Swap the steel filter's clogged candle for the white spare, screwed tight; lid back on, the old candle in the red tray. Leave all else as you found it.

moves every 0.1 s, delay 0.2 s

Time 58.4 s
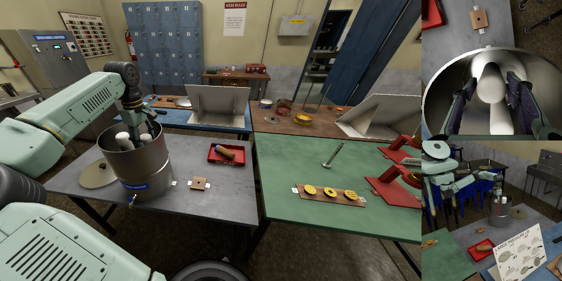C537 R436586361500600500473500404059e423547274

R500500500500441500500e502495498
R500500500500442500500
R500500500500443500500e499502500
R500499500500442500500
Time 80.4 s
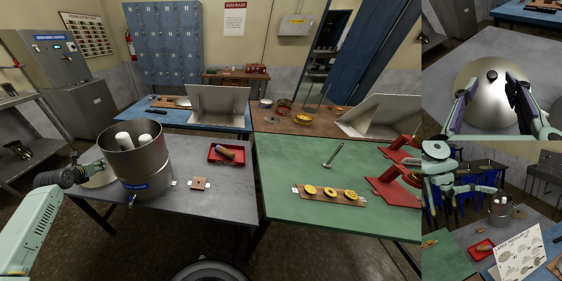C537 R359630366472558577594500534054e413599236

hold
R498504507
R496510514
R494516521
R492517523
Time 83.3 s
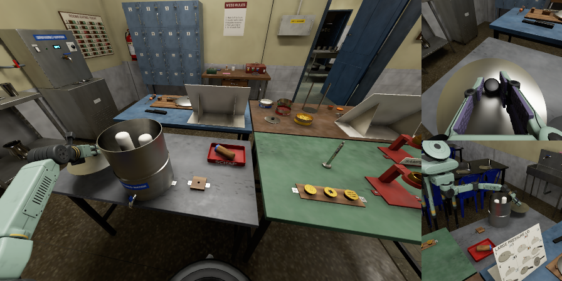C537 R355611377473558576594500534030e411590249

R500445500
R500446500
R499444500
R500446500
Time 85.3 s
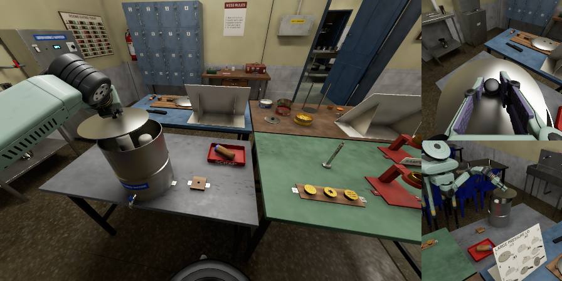C537 R415554363457558569585500552030e417548238

R511518498e493517507
R502513500
hold
hold
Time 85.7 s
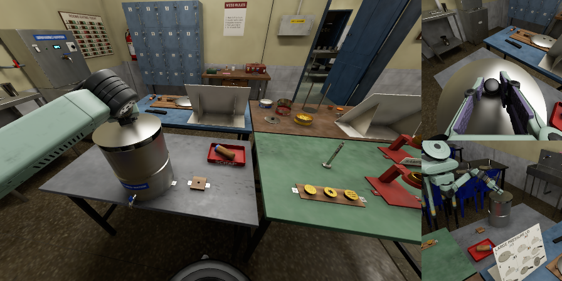C537 R424561361455558568584500555030e416551240

hold
R500503500
R500508500
R500510500
R500509499
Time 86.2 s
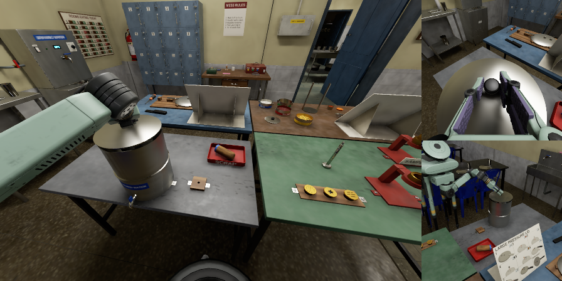C537 R424562361455558568584500555030e415552241

R501506499
hold
hold
R500501500500500500513
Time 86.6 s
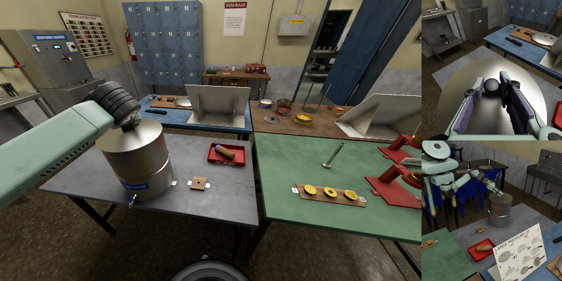C537 R424566361455558568584500555030e415554240

hold
hold
hold
hold
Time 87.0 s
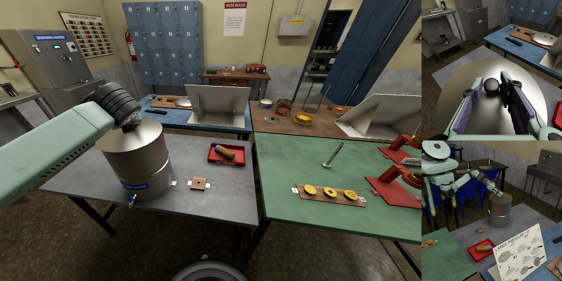C537 R424566361455558568584500555038e415554240

hold
R502496498500500500536
R505489492
R509479485
R513469480
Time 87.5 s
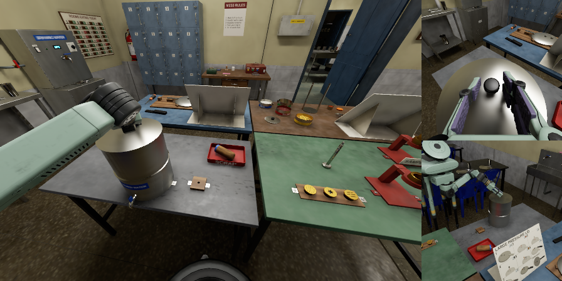C537 R424566361455558568584500555044e415554240

R515463477
R515462477
R513466481
R510474486
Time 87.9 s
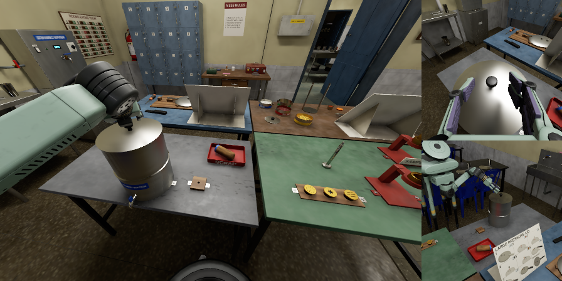C537 R429554353455557569584500555072e417549236

R505485492
R502493497
hold
hold
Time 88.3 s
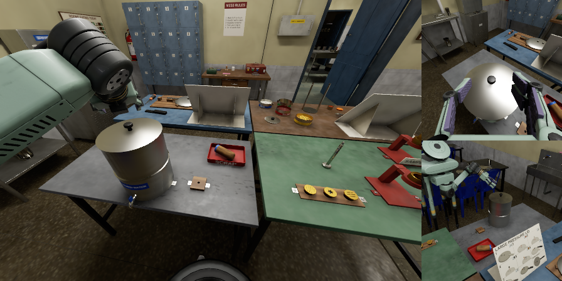C537 R434543347455558568584500555080e419544233

hold
hold
hold
hold
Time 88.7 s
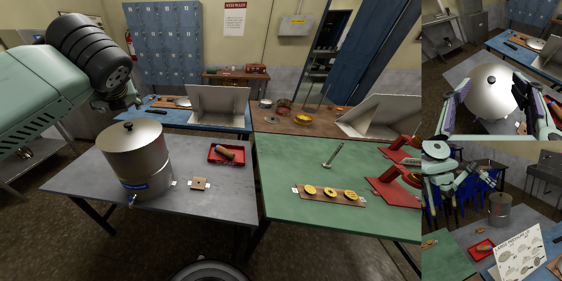C537 R434542347455558568584500555080e420544233

hold
hold
hold
hold
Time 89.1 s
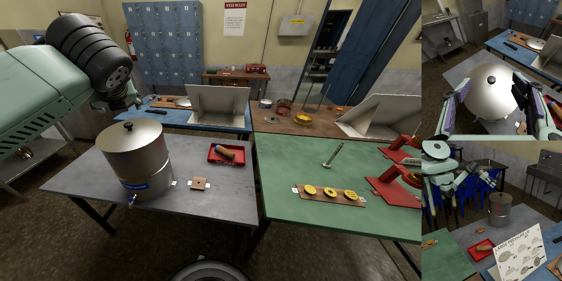C537 R434542347455558568584500555080e420544233

done
